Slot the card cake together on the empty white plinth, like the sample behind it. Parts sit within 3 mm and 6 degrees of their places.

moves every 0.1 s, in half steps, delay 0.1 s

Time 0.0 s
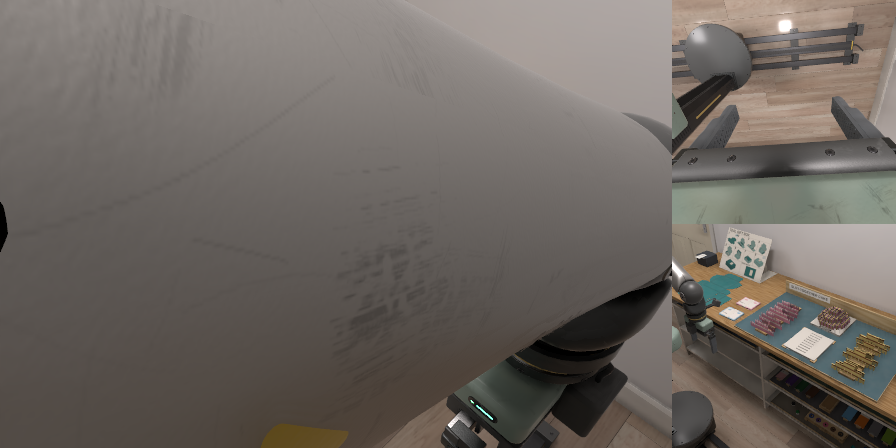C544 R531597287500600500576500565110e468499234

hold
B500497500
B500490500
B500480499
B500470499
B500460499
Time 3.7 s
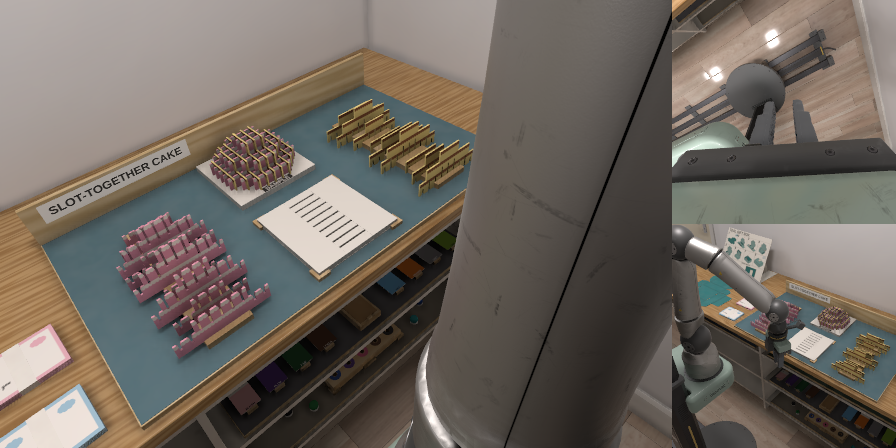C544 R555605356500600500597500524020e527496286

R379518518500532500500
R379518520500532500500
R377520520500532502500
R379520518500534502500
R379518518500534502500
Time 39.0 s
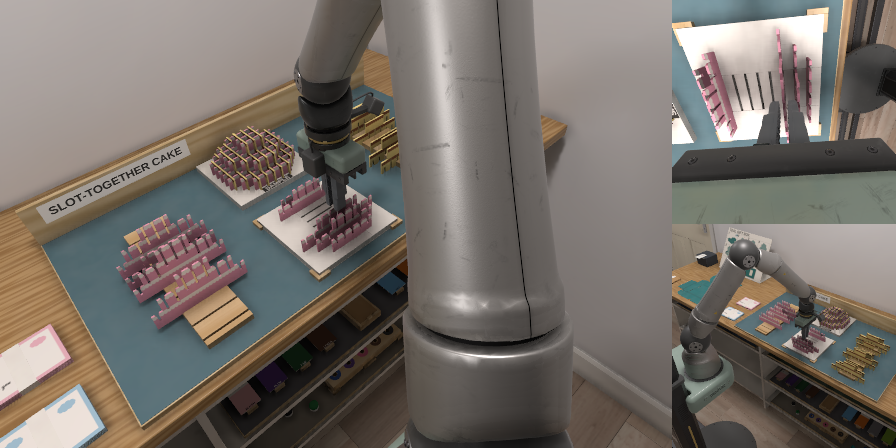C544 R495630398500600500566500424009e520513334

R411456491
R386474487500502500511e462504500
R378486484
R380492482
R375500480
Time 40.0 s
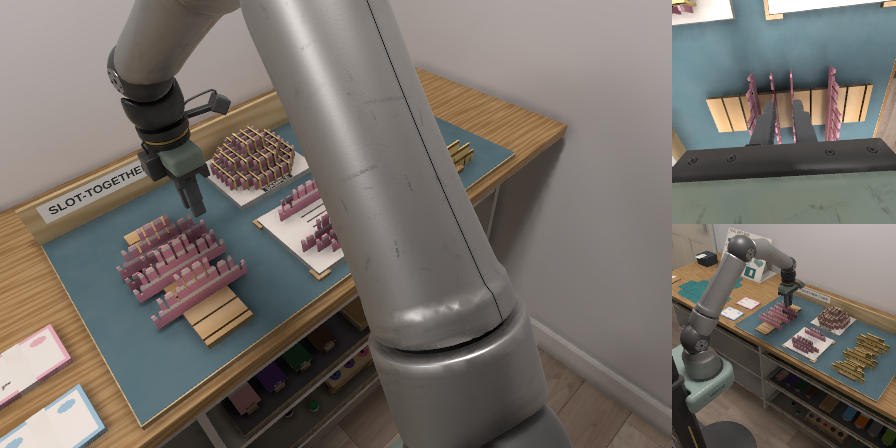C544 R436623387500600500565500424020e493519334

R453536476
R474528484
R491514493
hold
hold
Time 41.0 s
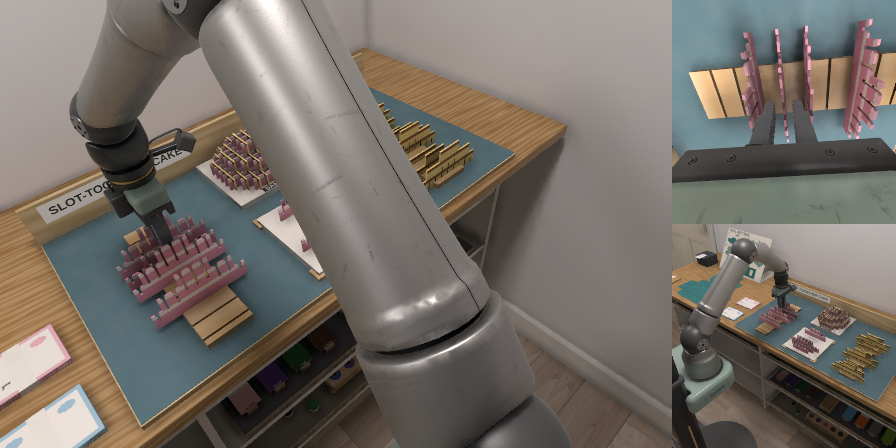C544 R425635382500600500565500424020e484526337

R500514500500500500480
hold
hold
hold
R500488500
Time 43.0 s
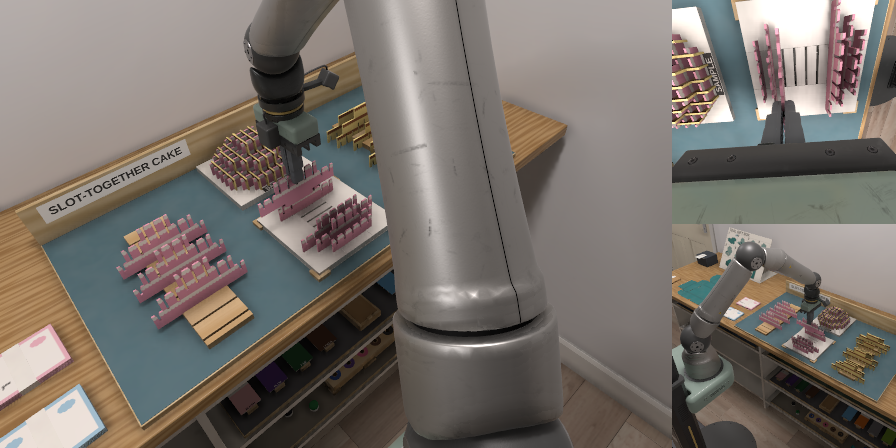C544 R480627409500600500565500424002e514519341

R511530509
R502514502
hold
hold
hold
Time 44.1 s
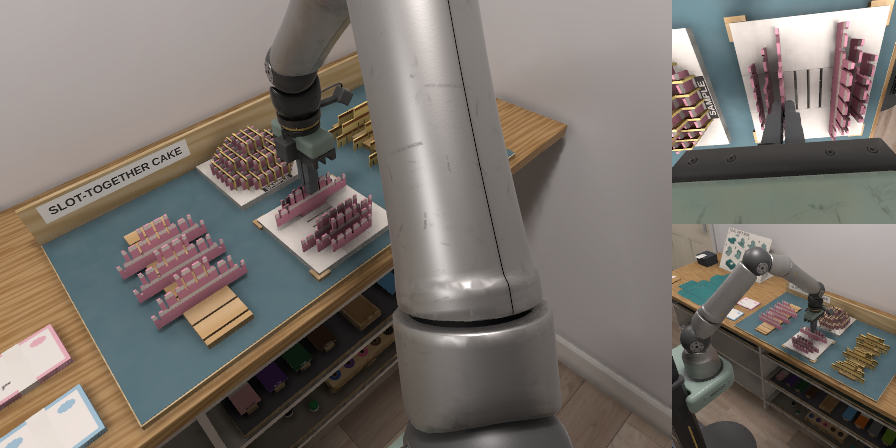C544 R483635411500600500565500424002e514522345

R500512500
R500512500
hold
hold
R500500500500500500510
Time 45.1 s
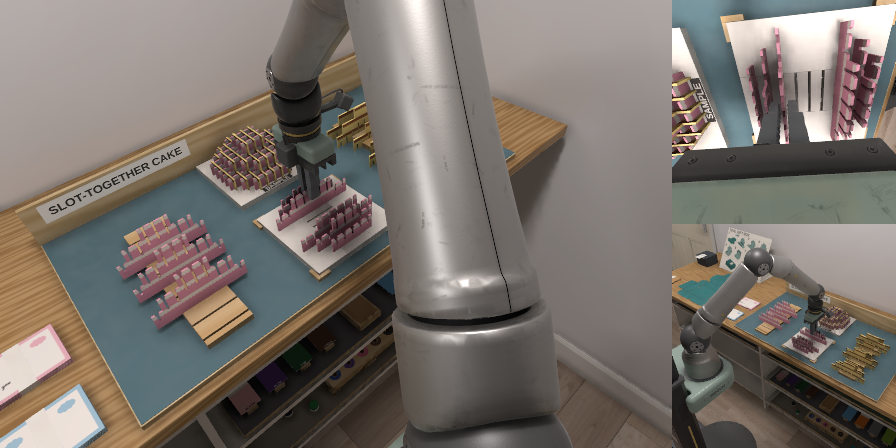C544 R483637411500600500565500424009e514524346

R500462500
R491446489
R475440472
R453454446
R430478420500500500511e479468454
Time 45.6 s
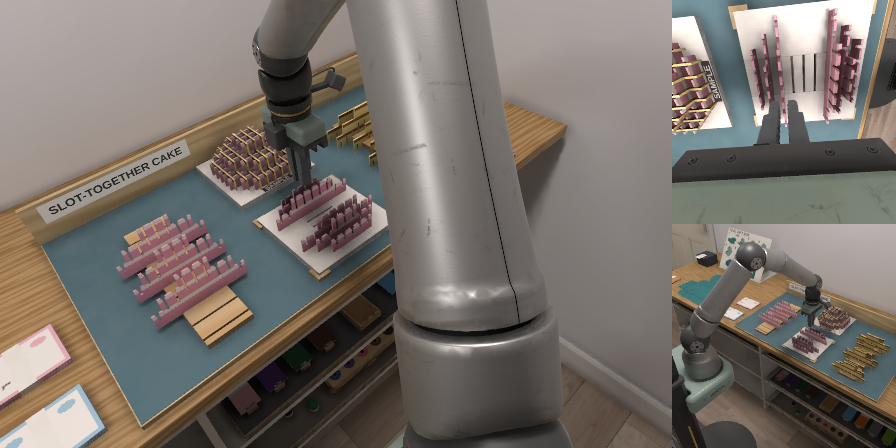C544 R480625407500600500565500424009e514518340

R416494406e474474456
R416500404
R416504404
R416506404
R421504411
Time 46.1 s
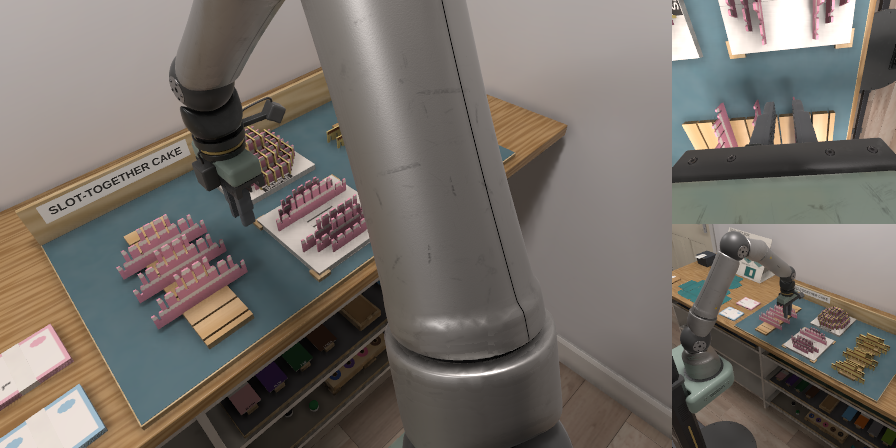C544 R457624380500600500565500424020e506511327

R432504422
R448504439
R462504458
R478502476
hold
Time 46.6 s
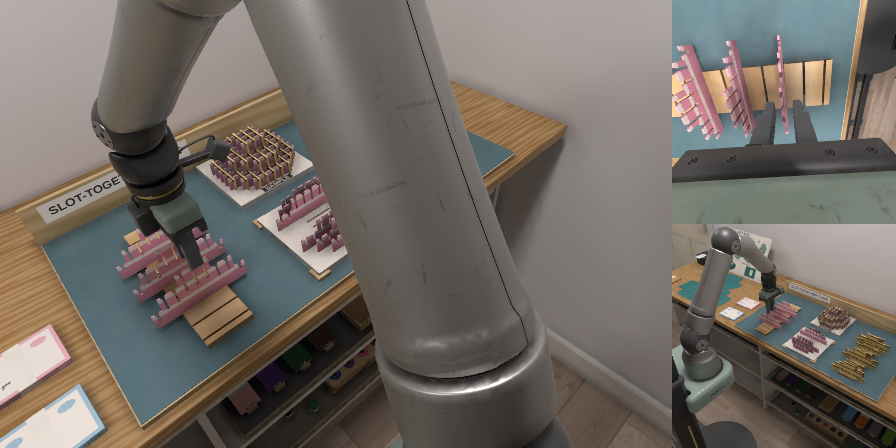C544 R442625363500600500565500424020e498509320

hold
R500500500
hold
R500514500
R500534500e494512523
R500536502e492514523
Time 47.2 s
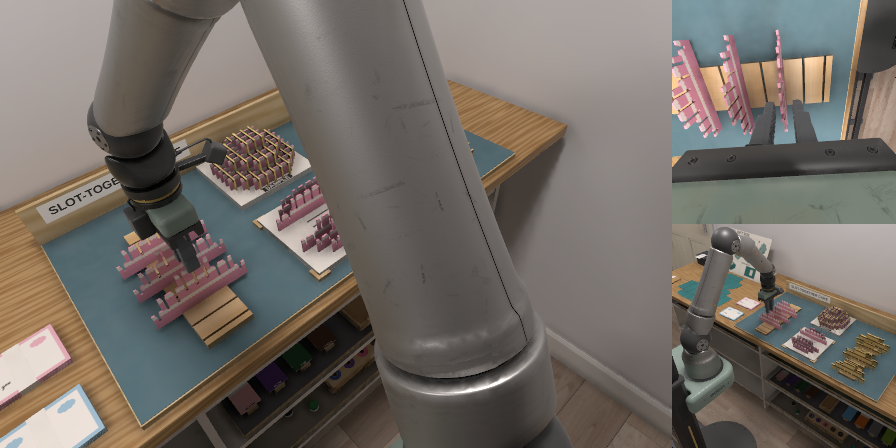C544 R441626363500600500565500424020e497510321

R502524502500500500480
R500512500
hold
R500504500
hold
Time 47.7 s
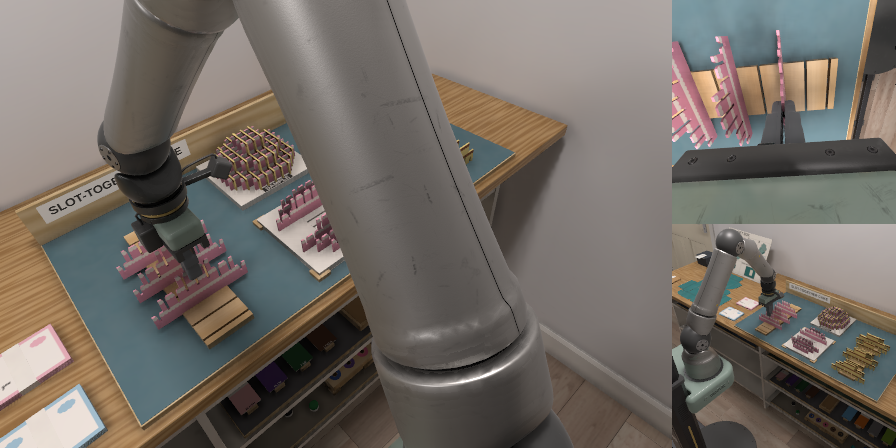C544 R441632363500600500565500424002e496512324

R500484500
R500454500
R513434509
R530436521
R552456541
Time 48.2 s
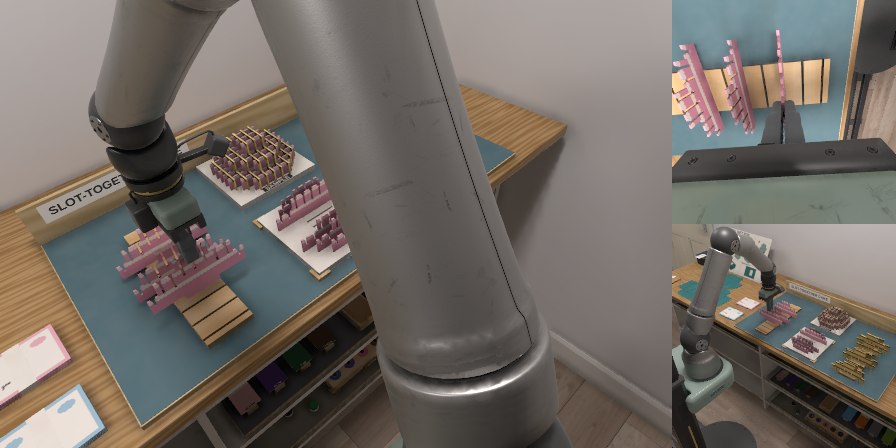C544 R443621364500600500565500424002e499509320

R574480557
R589498566
R589506566
R589510566e535506527
R589512566
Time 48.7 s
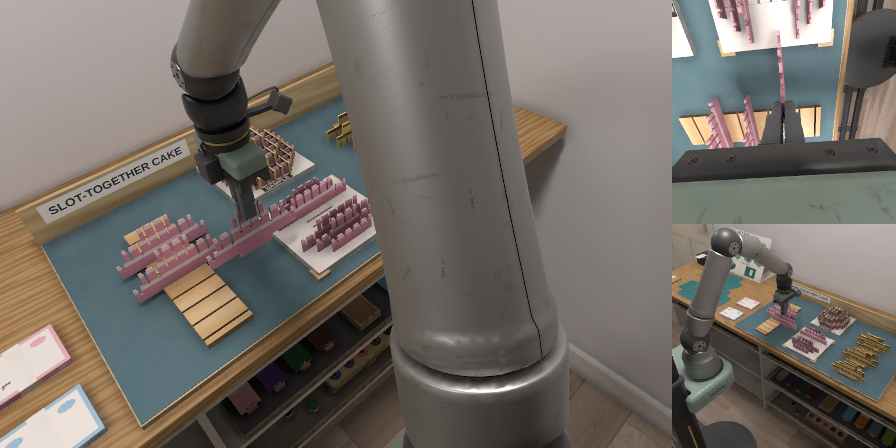C544 R465618381500600500565500424002e508507321

R589514566
R585516564
R576518557
R565520548
R543524532
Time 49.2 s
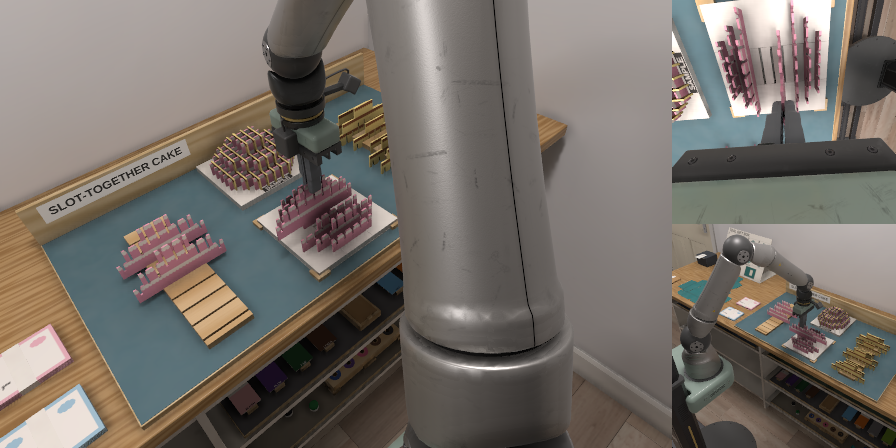C544 R488622398500600500565500424002e516510330

R520528516
R507522505
hold
hold
R498500498
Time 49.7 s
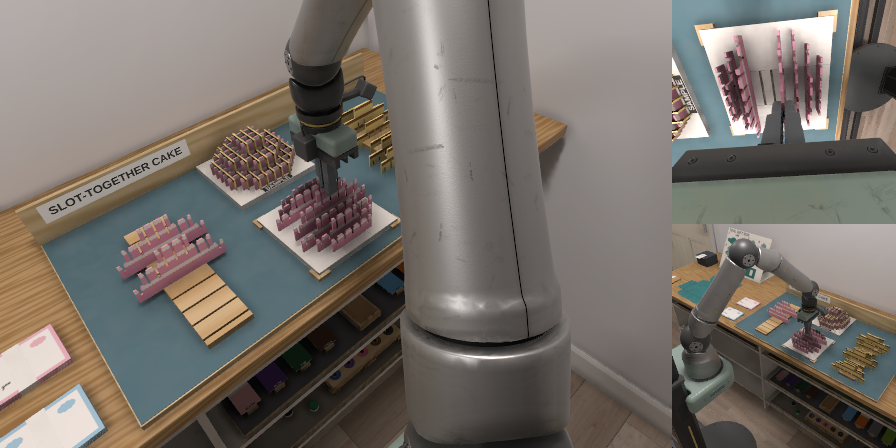C544 R492627401500600500565500424002e518513334

hold
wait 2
R500502500
R500504500
R502508500
R500510500
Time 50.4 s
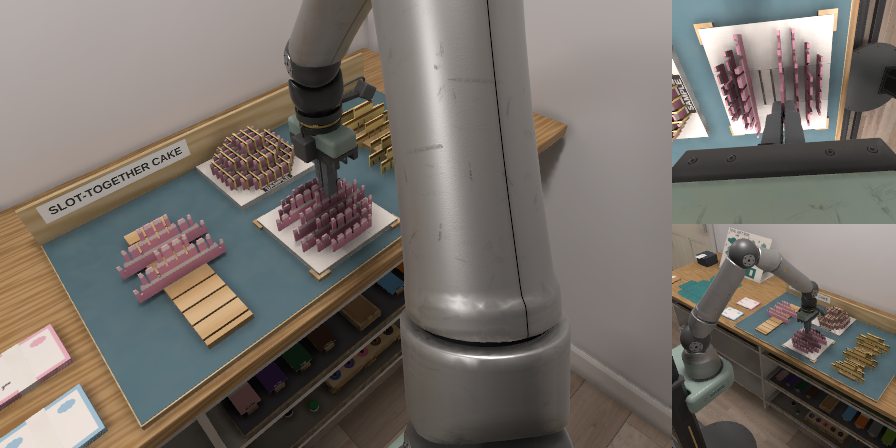C544 R492628401500600500565500424002e518514335

R500512500
R500512500
R500510500
R500508500
hold
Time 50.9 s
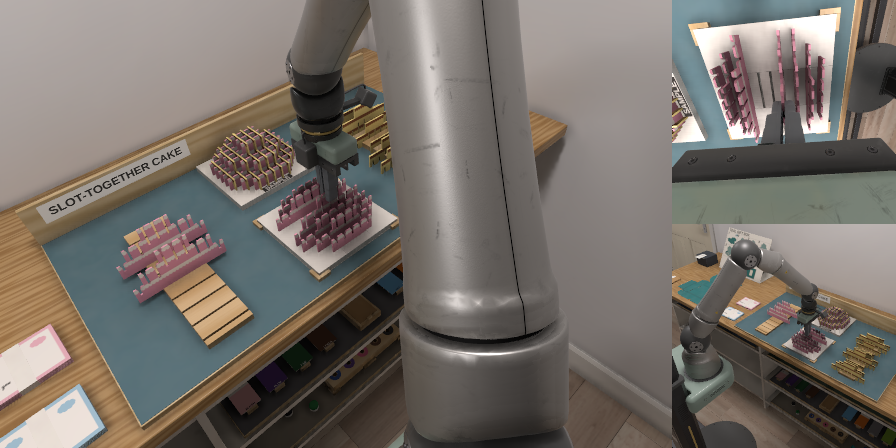C544 R492631401500600500565500424002e518514336

hold
R500500500
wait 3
R500500500500500500510
R500500500500500500507
hold
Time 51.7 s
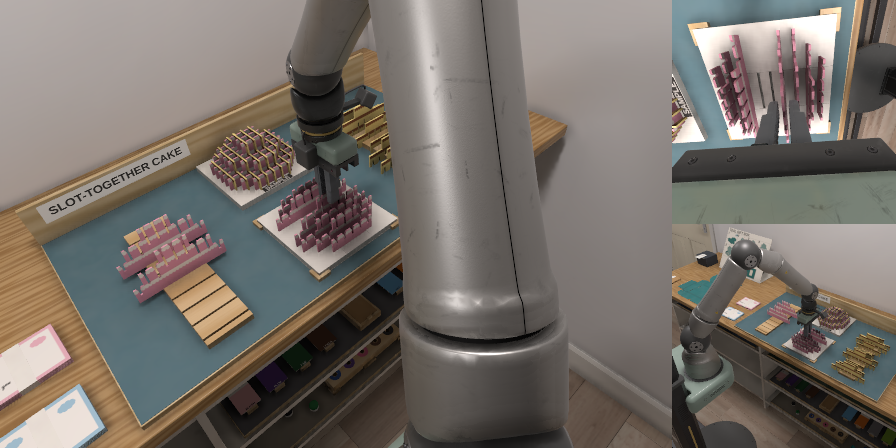C544 R492631401500600500565500424010e518514336

hold
R500498500
R500480500
R498456500
R481442492
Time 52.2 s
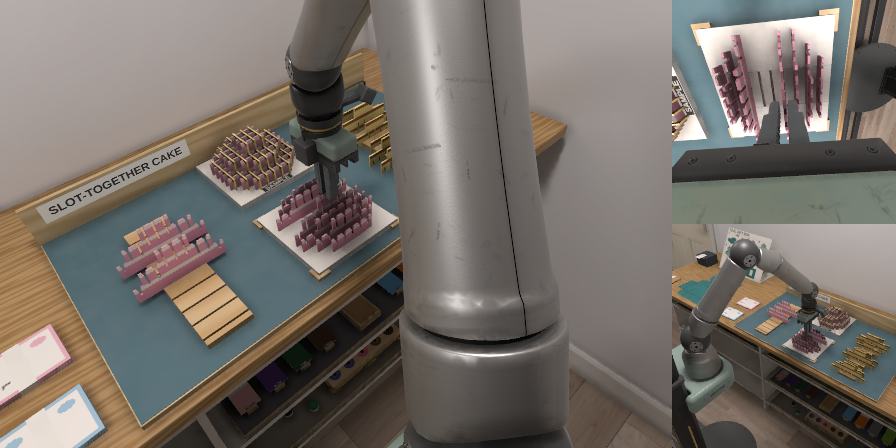C544 R492628401500600500565500424009e518514335

R458440482
R429456471
R408476463500500500511
R398496460
R395506458
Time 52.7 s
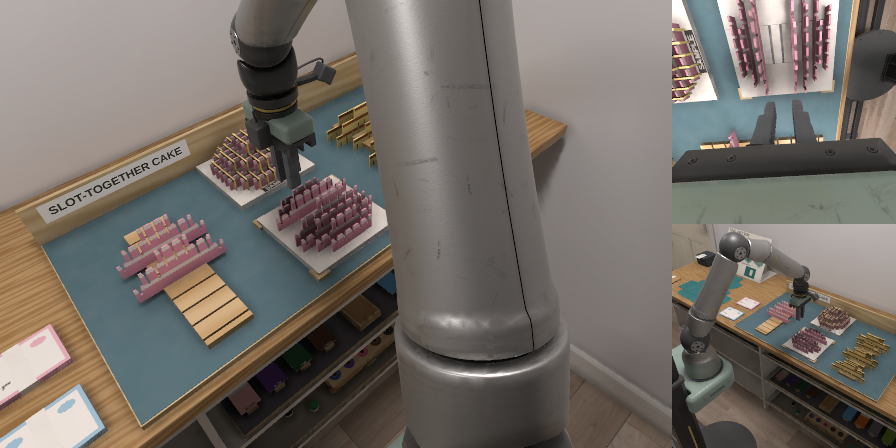C544 R475616394500600500565500424020e513509327

R395512458e462510506
R398516460
R400522460
R402524459
R414522464
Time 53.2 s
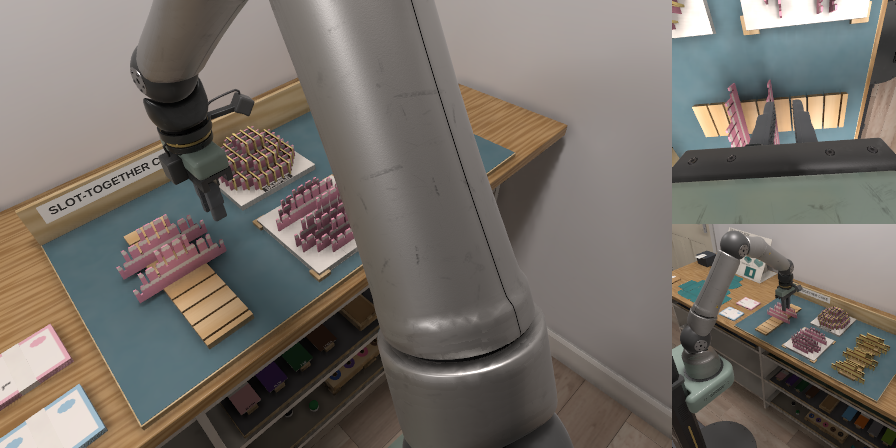C544 R446621382500600500565500424020e501512328

R429520471
R446516479
R464512485
R483504494
hold
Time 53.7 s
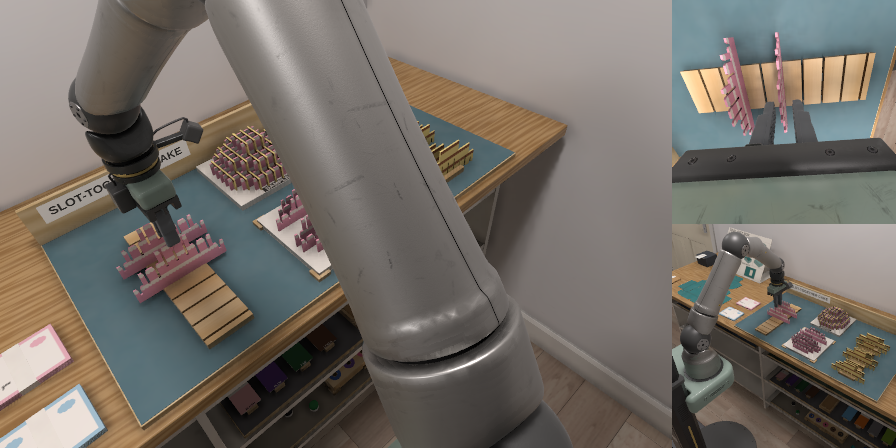C544 R430625375500600500565500424020e490517328

R500500502
hold
R500504500
R500520500
R502538502
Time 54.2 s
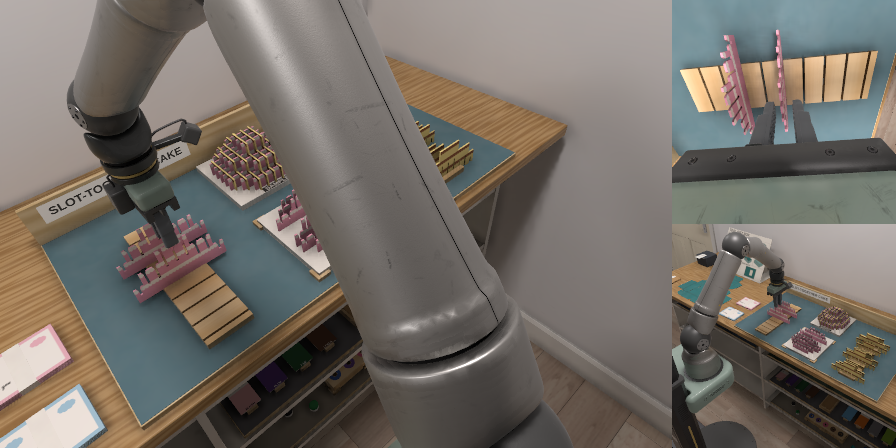C544 R430626375500600500565500424020e490517329

R502534502
R500518500500500500480
R500508500
hold
hold
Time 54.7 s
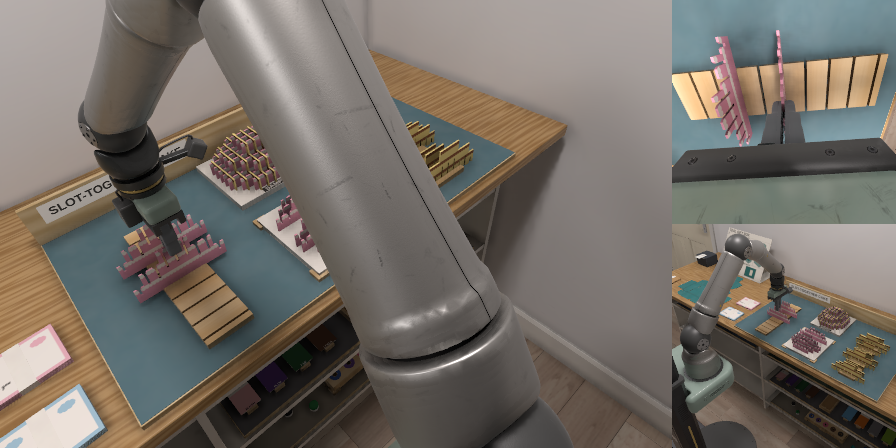C544 R430632376500600500565500424002e488519331

R500500500
R500474500
R502444502
R527430509
R556434523e551468483
R582448532e559472488
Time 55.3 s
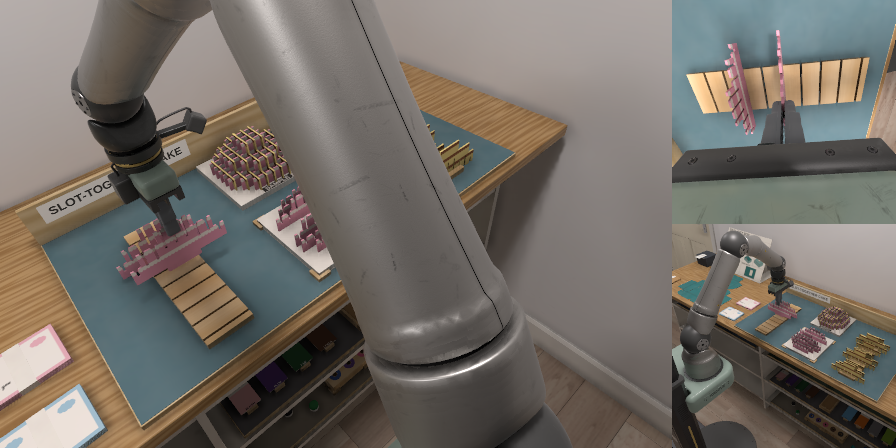C544 R435620377500600500565500424002e492515327

R596464541
R603480544
R605490546
R603502546
R601510548
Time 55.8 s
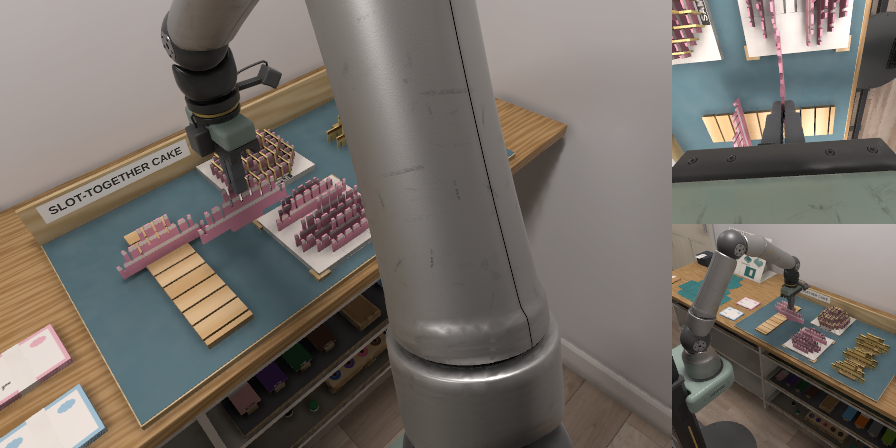C544 R462613389500600500565500424002e506509325

R599522549
R593534547
R575542543
R556546537e522522538
R533542525
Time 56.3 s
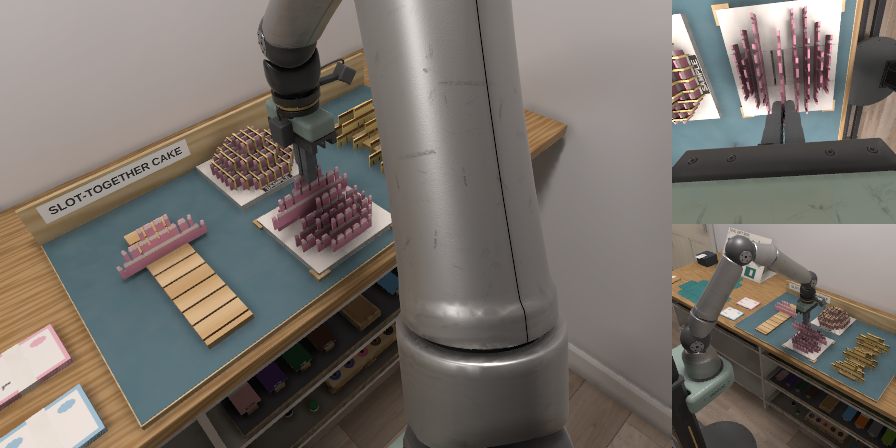C544 R487623403500600500565500424002e516513334

R515534511
R504518502
R502506500
hold
R498500500
hold
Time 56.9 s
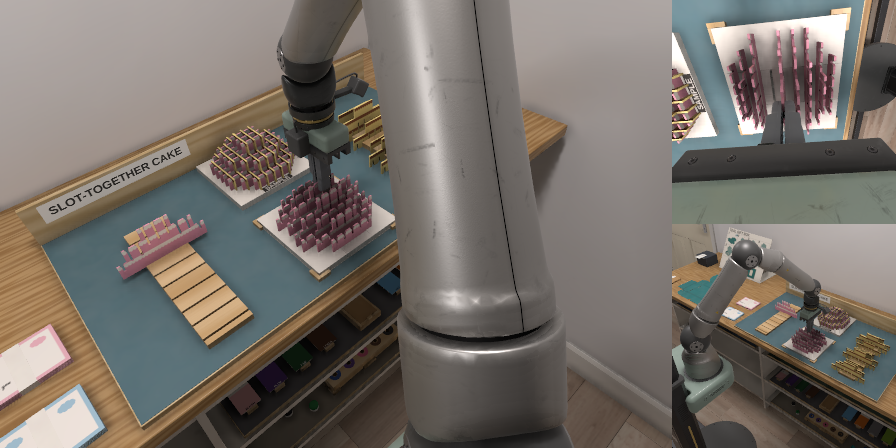C544 R489627405500600500565500424002e516515337

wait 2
R500502502
R502506502
R502510500
R500510500
R498510500
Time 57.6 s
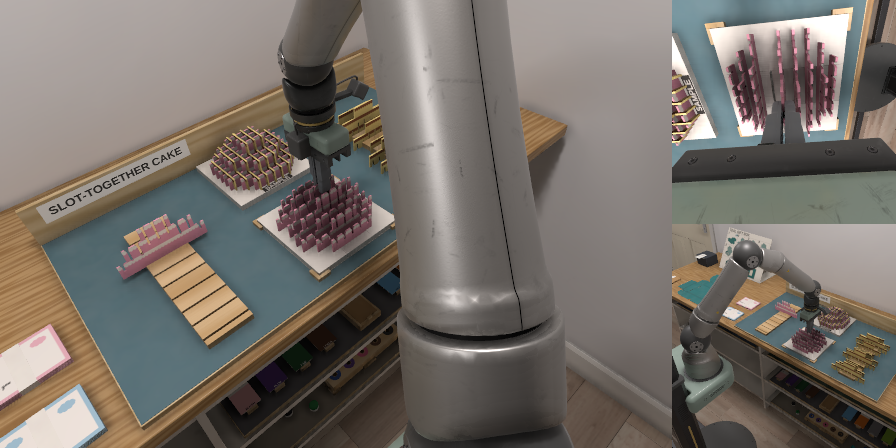C544 R490629405500600500565500424002e516516337

R500510500
R500510500
R500506500
hold
hold
R500502500500500500510
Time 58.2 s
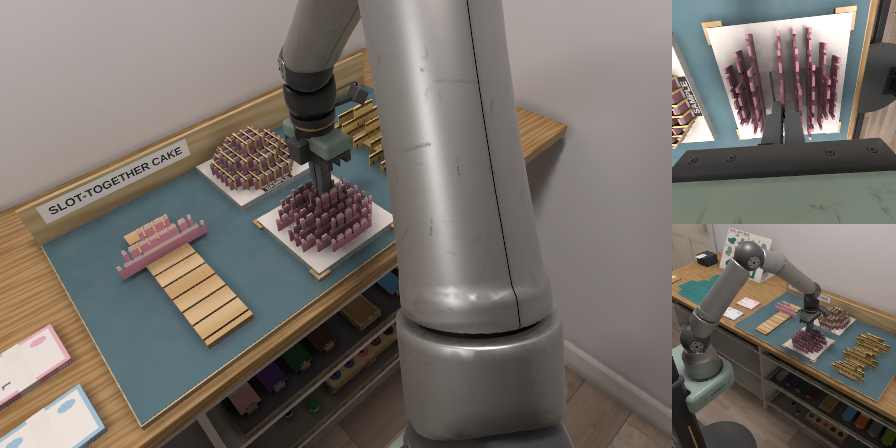C544 R489631405500600500565500424002e516516339

R500502500500500500507
hold
hold
R500494500
R500472500
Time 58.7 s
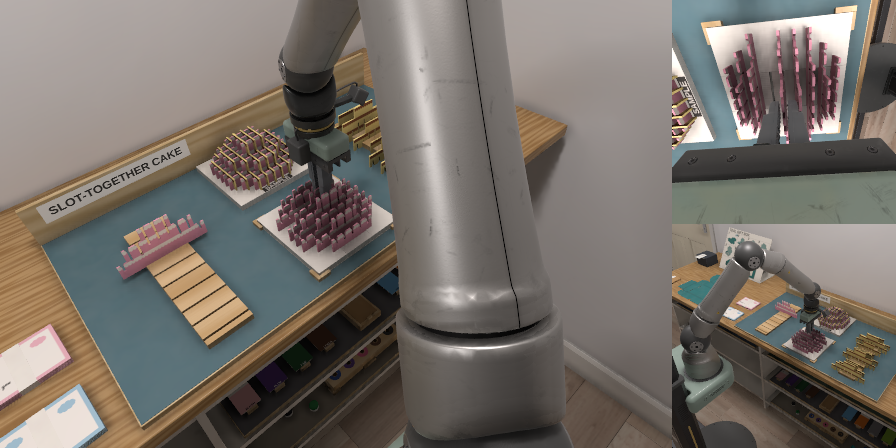C544 R489631405500600500565500424009e516517339

R496452498
R477442494
R453450491
R420472482
R395496476500500500511
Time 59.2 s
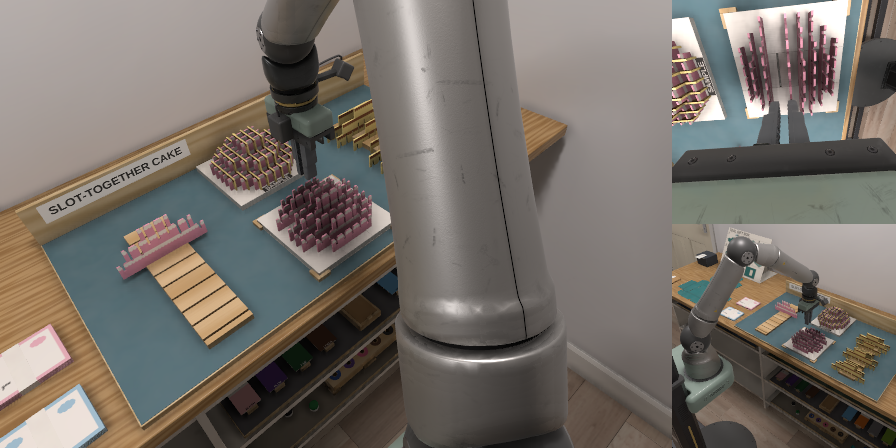C544 R482619403500600500565500424009e514513333

R383508473
R383512475e453520513
R383512475
R385514475
R383514473
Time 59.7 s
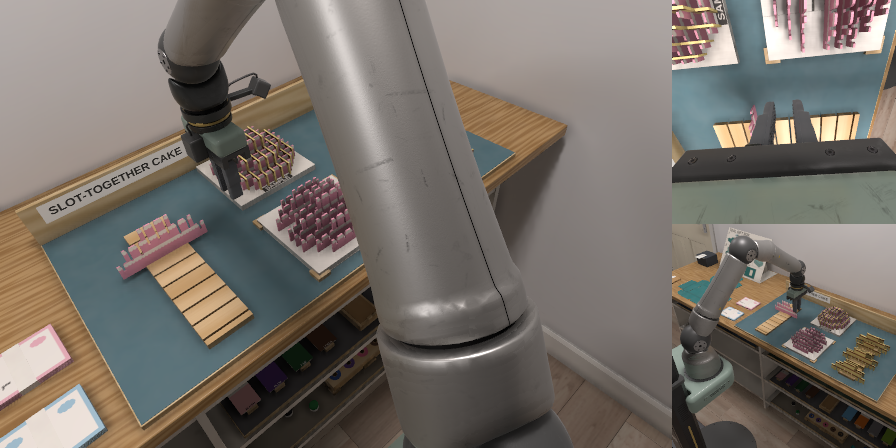C544 R450621396500600500565500424020e501517335

R389514475
R403512477
R420512482
R441508488
R461506492
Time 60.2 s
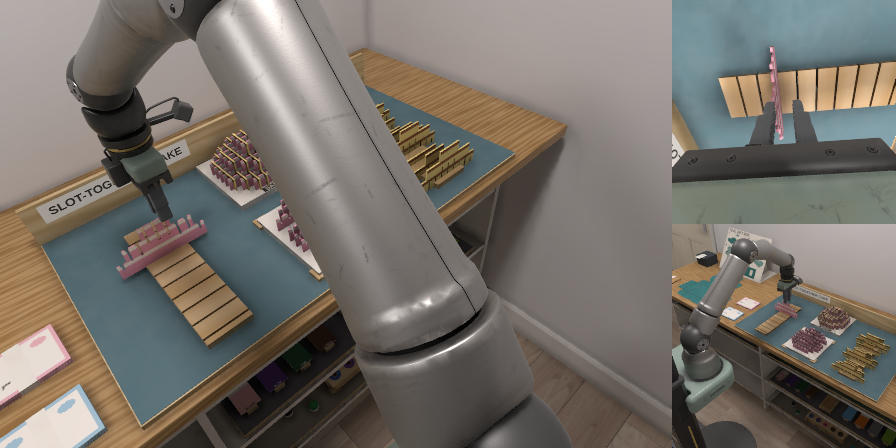C544 R423625389500600500565500424020e485525336

R482502496
hold
hold
R500522502
R498540502
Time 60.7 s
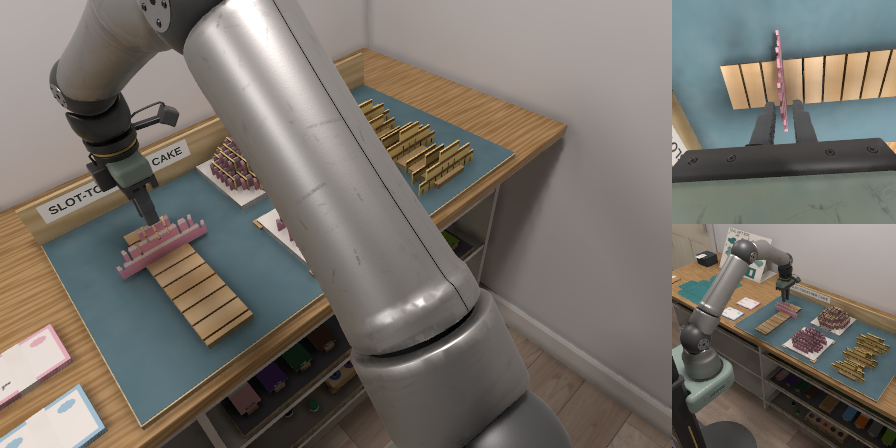C544 R419625388500600500565500424020e482527336

R498536500
R500518498500500500480
hold
R500502500
hold
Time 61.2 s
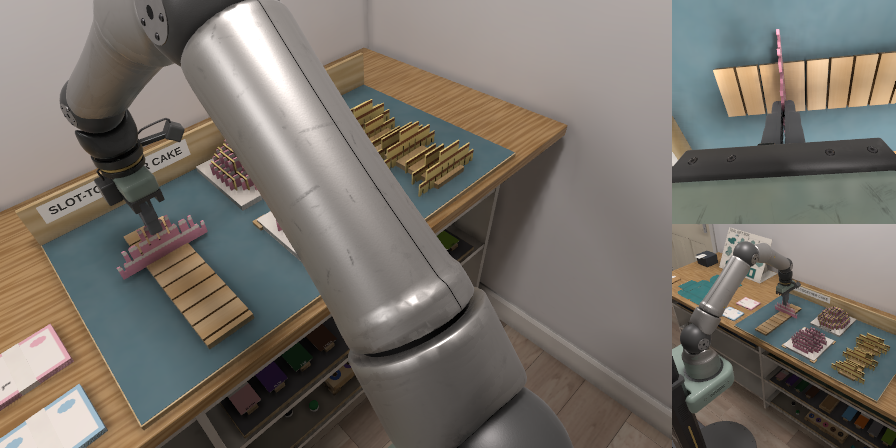C544 R419632388500600500565500424002e480530338

R500496500e507500505
R500470500
R506442503
R533430505
R563432512
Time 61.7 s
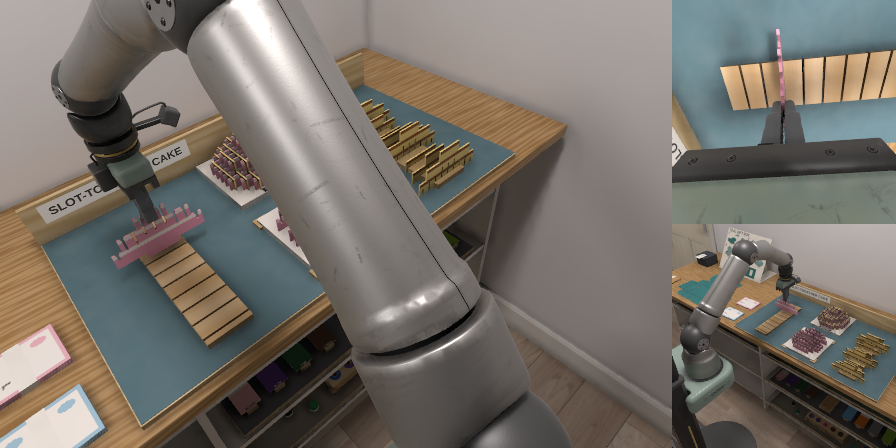C544 R420623389500600500565500424002e482527337

R588444516
R600458518
R607470522
R609478524
R609484526
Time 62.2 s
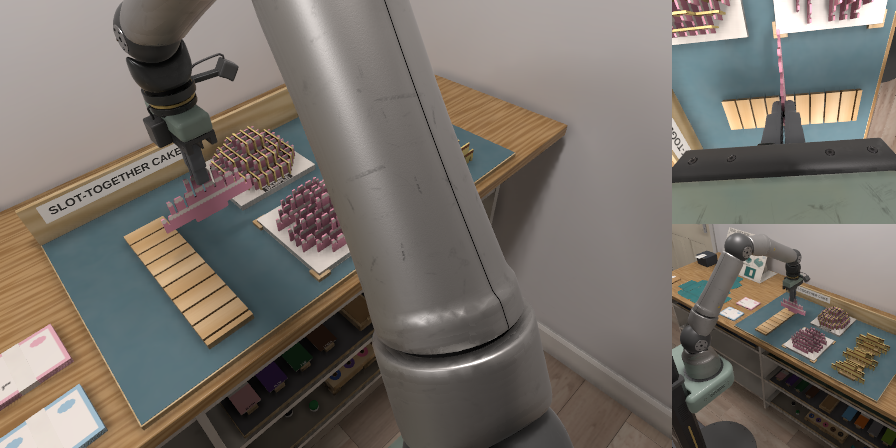C544 R447611394500600500565500424002e498515331

R609488529e554482495
R610496531
R608506536
R600520540
R590534541
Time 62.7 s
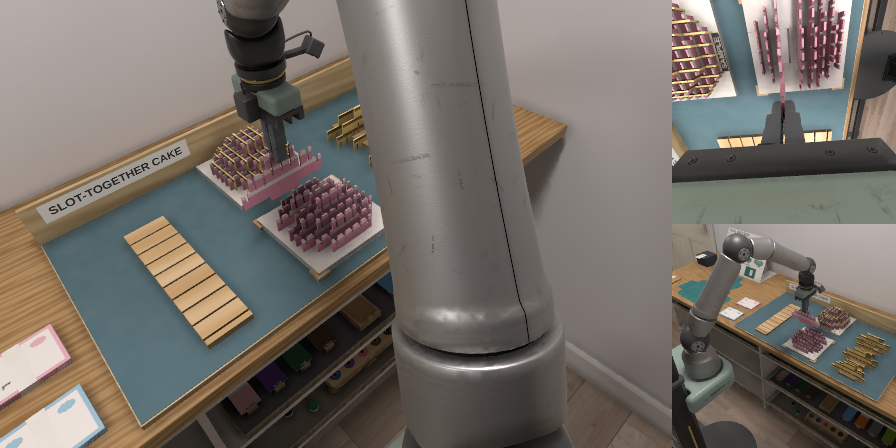C544 R479611404500600500565500424002e513511331

R553556527
R517570510
R500564502
R498546500
R500524498
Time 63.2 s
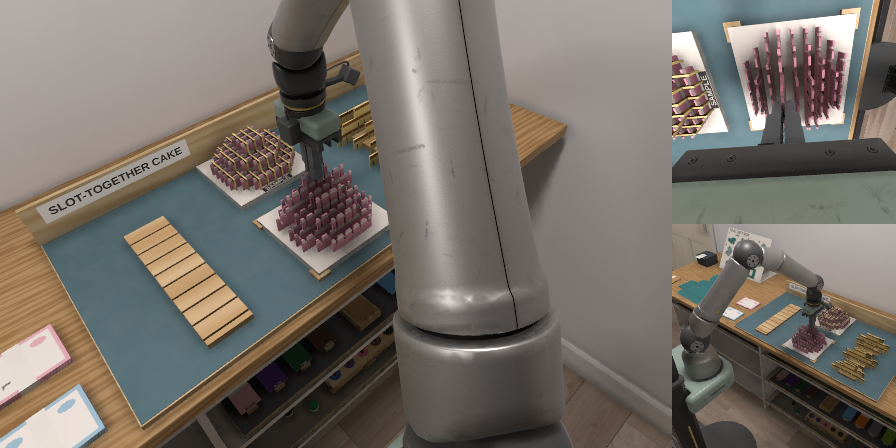C544 R486626408500600500565500424002e514517339

R500508498
hold
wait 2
R498502500
R498506500
R500508500
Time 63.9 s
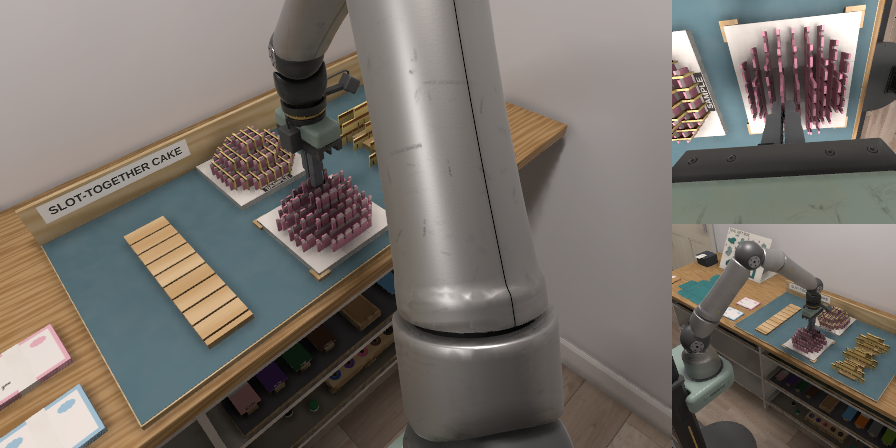C544 R486628408500600500565500424002e514517339

R500510500
R500512500
R500512500
R500510500
hold
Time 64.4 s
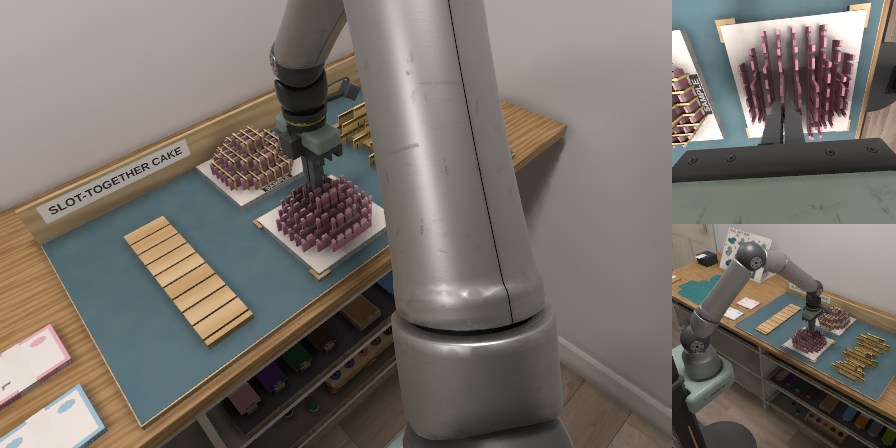C544 R486631408500600500565500424002e513518340

hold
hold
R500500500500500500510
R500500500500500500507
hold
hold
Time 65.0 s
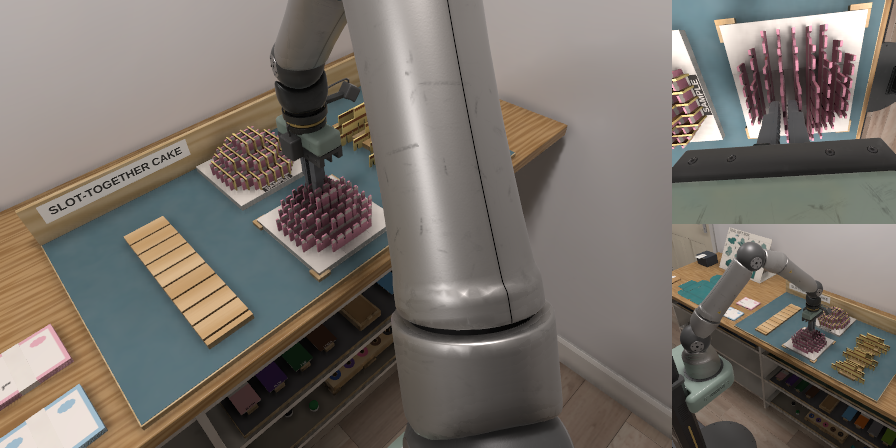C544 R486631408500600500565500424009e513518341

R500486500
R500458500e512486483
R500452500
R502476500
hold
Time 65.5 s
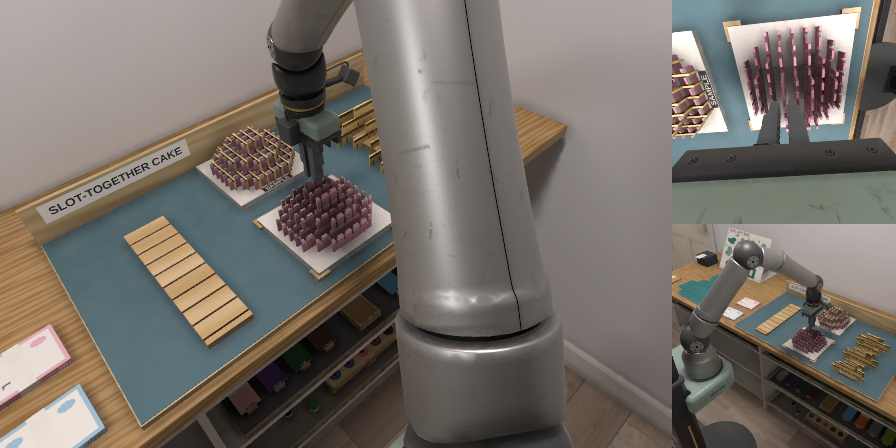C544 R486624408500600500565500424009e515516338

hold
hold
B500499500
B500493500
B500482500
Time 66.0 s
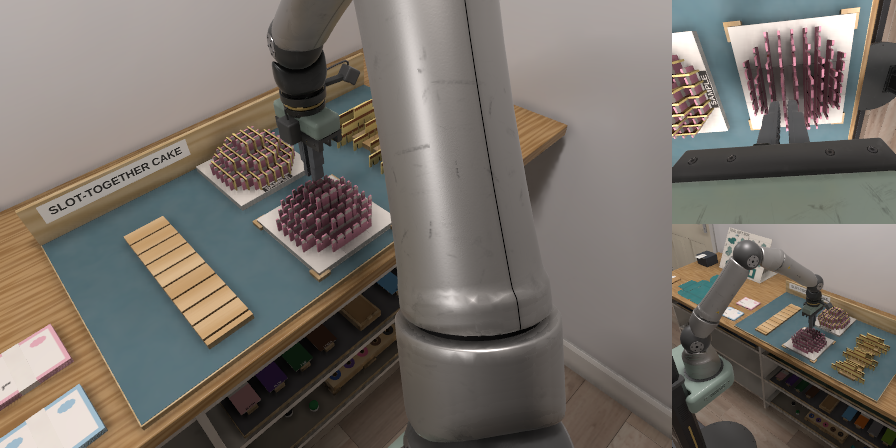C544 R487624408500600500565500424009e515516338

B501469501
B501458501
B500449501
B501443501
B502439501
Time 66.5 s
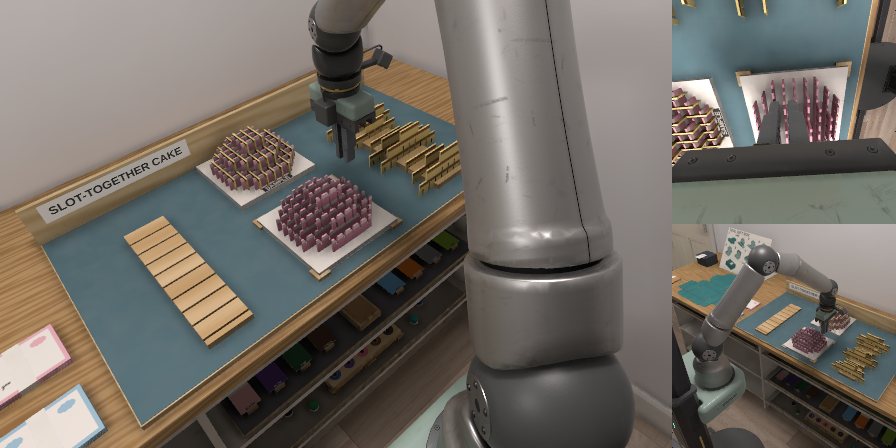C544 R503624422500600500565500424009e529516349

B501438501
B501441501
B501446501
B500453501
B501463500
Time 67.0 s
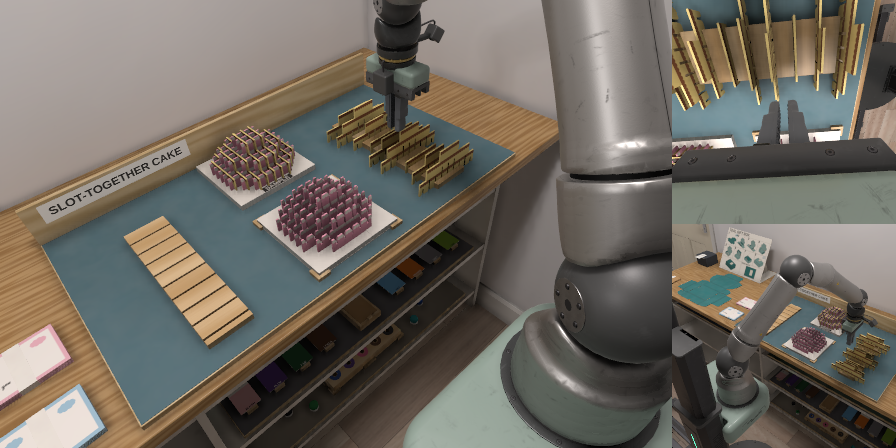C544 R529624445500600500566500424009e558516374

B501474500
B500487500
hold
hold
hold
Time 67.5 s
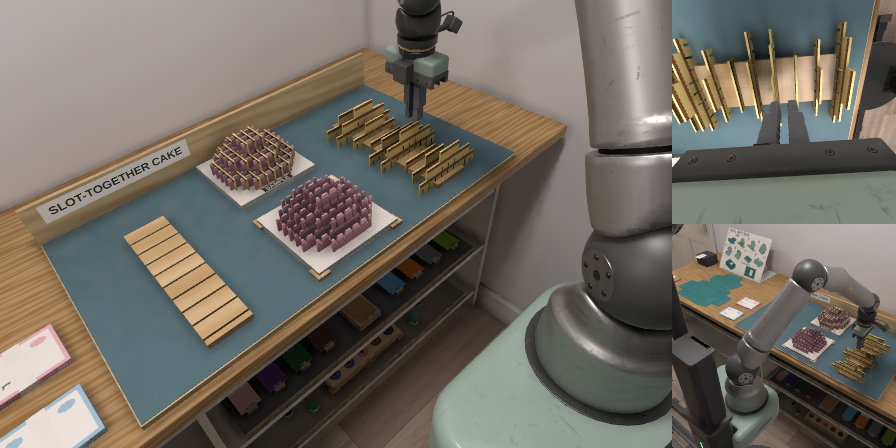C544 R534624449500600500566500424009e563516379

hold
hold
R500478500500478500540
R502454500500454500540
R502442498500444500540
R504448498500440500540
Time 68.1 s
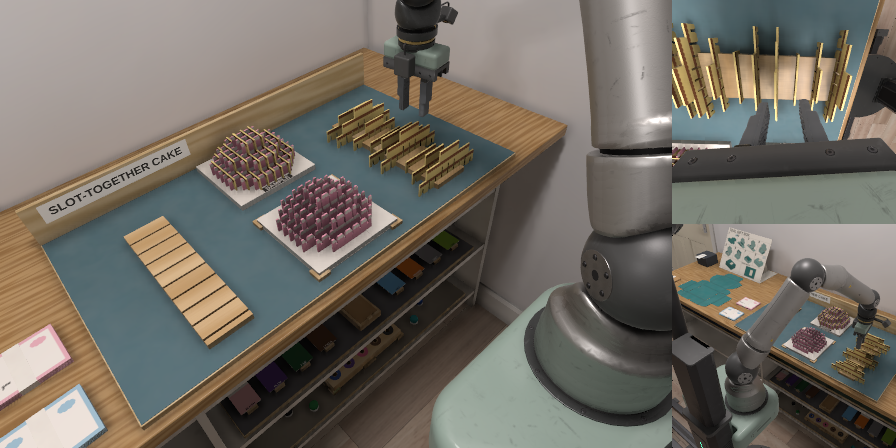C544 R534619449500600500578500437048e564514377

R508478495500438500540
R513514491500438500518
R511542493500438500500
R507556493500438500500
R504562496498440500500e519522532
